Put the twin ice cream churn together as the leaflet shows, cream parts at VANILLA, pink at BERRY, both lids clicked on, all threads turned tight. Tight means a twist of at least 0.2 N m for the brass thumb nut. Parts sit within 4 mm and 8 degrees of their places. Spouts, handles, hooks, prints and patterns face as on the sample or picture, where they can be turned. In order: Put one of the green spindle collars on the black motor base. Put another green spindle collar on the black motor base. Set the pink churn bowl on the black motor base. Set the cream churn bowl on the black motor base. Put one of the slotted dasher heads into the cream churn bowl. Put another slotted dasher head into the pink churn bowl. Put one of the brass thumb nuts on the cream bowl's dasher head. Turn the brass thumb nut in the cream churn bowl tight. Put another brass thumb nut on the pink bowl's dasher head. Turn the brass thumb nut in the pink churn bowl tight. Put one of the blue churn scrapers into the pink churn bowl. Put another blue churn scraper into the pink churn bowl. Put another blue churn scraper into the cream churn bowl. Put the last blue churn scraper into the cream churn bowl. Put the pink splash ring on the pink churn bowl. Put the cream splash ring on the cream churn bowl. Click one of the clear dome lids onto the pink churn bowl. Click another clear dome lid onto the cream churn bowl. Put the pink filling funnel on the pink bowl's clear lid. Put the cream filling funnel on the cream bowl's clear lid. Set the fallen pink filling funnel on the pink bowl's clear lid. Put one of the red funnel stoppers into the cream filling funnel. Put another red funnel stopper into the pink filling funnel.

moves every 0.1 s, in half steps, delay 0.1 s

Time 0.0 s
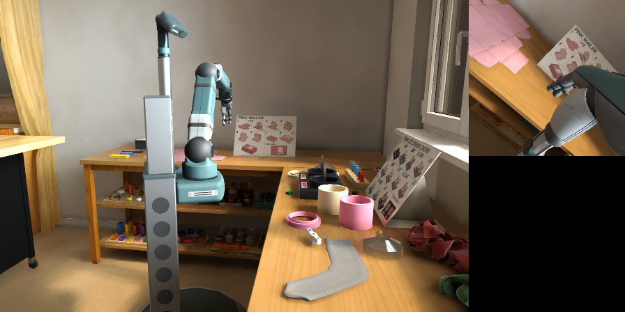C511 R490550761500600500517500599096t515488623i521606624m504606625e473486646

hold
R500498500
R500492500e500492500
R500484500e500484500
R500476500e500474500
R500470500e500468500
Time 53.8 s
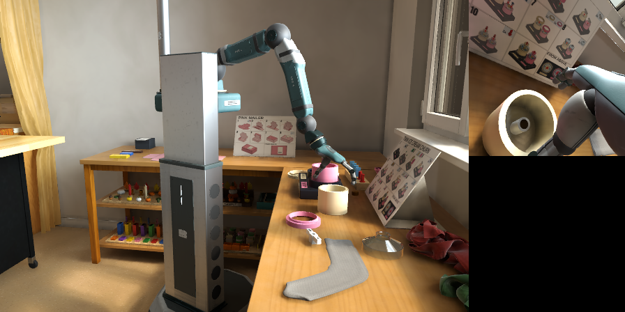C511 R595589583500600500581500441096t515472614i521621614m504622615e544455615

R500534500
R500532500
R499526501
R499516501
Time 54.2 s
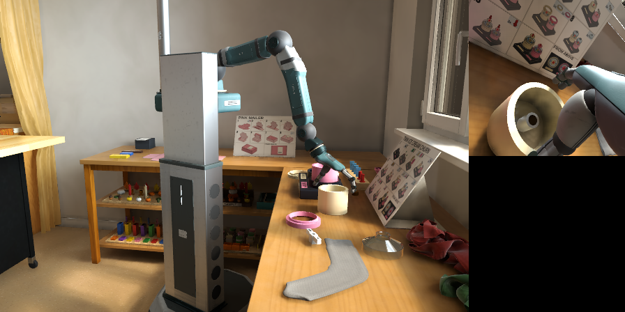C511 R595597583500600500581500441096t515472614i521621614m504622615e545461614

hold
hold
R500500500
Rt501503502i500496503m500496503
Rt501505503
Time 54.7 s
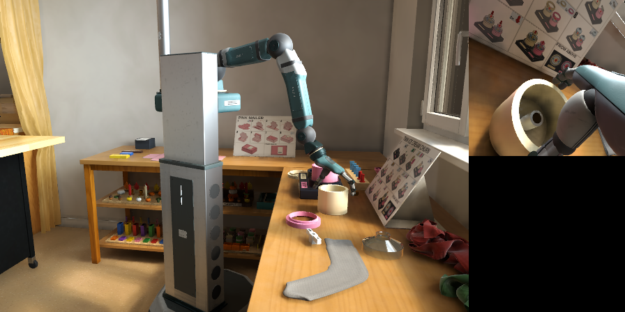C511 R595598583500600500581500441096t515472614i521621614m504622615e546462614

Ri500495503m500496503
Rt500503502i500495503m500496503
Ri500496503m500496503
Rt500501501m500495503
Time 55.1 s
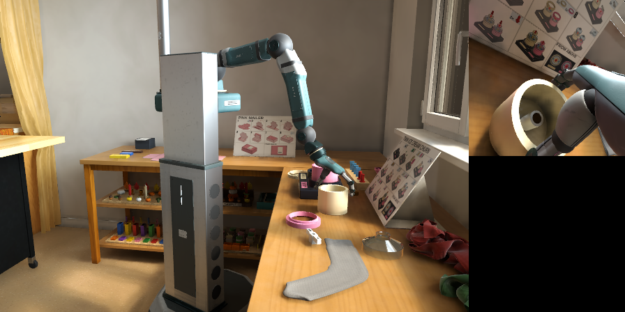C511 R595598583500600500581500441096t515477617i521615618m504617619e546462614

Rt500502501i500496503m500495503
Rt500503502i500495503m500495503
Rt500504502i500494503m500496503
Ri500495503m500495503
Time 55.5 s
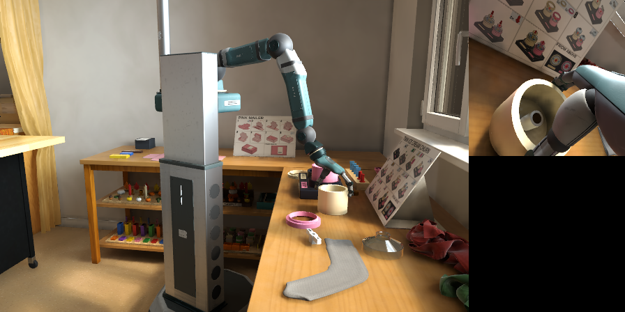C511 R595598583500600500581500441096t515480619i521611622m504611623e546462614

Rt500503501i500499500m500495502
Rt500502502m500494501
Rt500499500m500495500
Rm499500500
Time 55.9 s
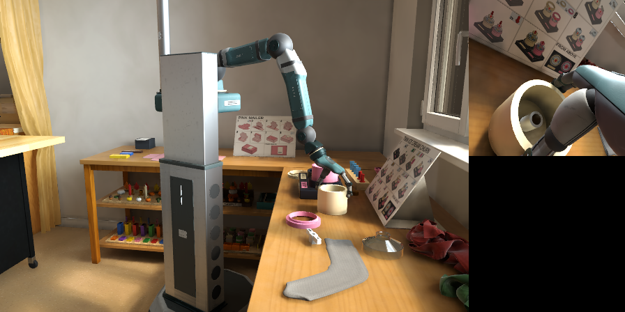C511 R595598583500600500581500441096t515481620i521610622m504605625e546462614

Rt500511503i500494502m500497501
Rt500522505i499487504m500494501
R500494500t500529505i499483504m500490501
R500474500t500524504i499483504m500488501
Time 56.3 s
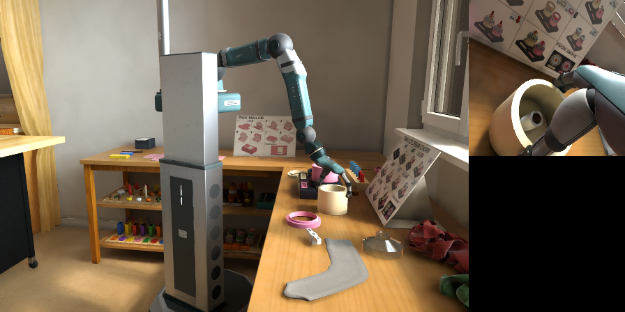C511 R595598583500600500581500441096t516487622i521608622m504606625e545462614

R501446501
R502414507499498499500t499520503i499482504m501486501
R502394515500496500500
R504392531500494500500
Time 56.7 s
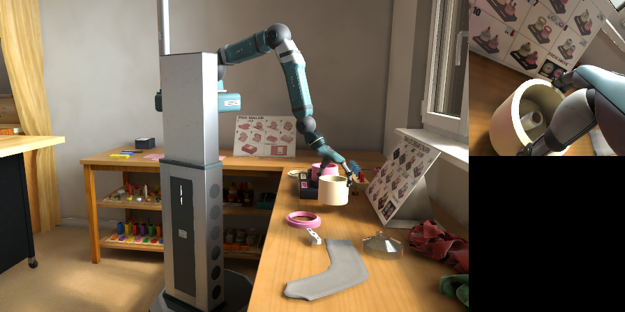C511 R595582585500600500581500442096t516488622i521607622m504606625e542448618

R507400546500492500500
R509410562500488500500
R512420576501484501500
R513436587501482501500
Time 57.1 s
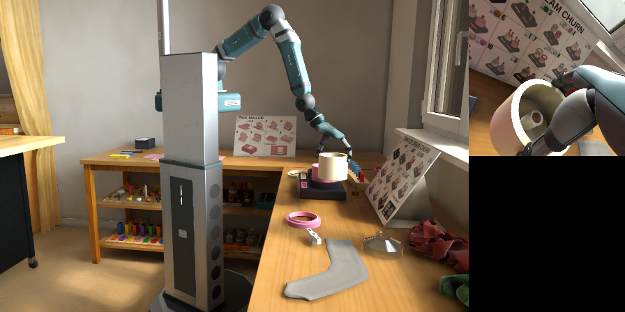C511 R596563597500600500586500449096t516488622i521608622m504606625e538431628

R516448595500482500500
R517460601500480500500t498520502
R517468607500478500500
R517478610500478500500t497519502m502484501
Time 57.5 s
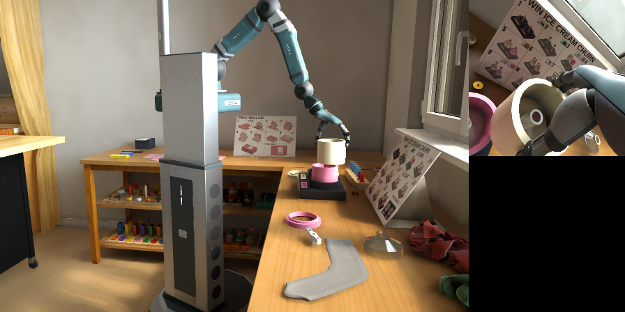C511 R599554618500600500593500463096t516489623i521609622m504608625e536422640

R518484611501476501500
R518490611501476501500
R517496612501476499500t496517502m501482502
R517502612501476499500
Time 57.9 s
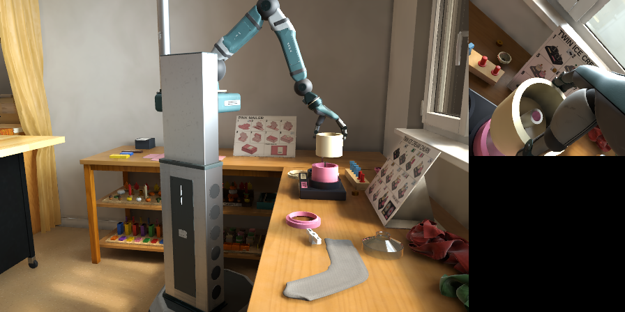C511 R603553641500600500598500480096t515489623i522610621m504608625e537420651

R516506611500476500500
R516508611500476500500i499479505
R514512607500478500500
R512510589500482500500
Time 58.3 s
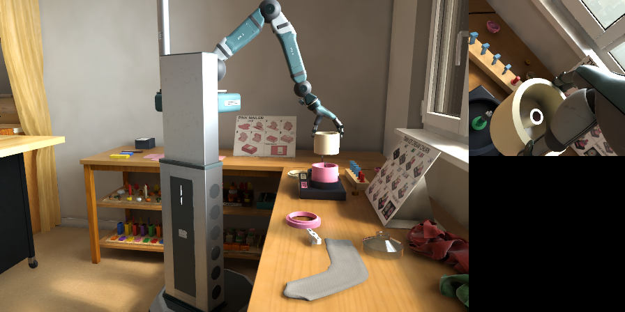C511 R605555663500600500600500498096t514488623i522609622m504608625e540422661

R509508565500488500500
R505504537501494499500
hold
R500496503500500500500t498517502i498478505
